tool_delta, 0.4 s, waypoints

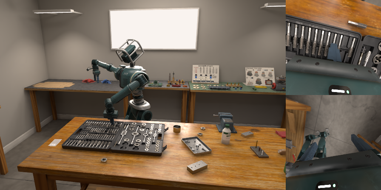R -522 516 2249, 0 100 -1, -46 1 89, 110. L -256 715 1558, 4 94 34, 99 1 -15, 0. Base. Camera 756, 0 29 96, 100 1 0

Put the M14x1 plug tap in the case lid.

R500500500499500500500 L512504483502498492500 B500500500
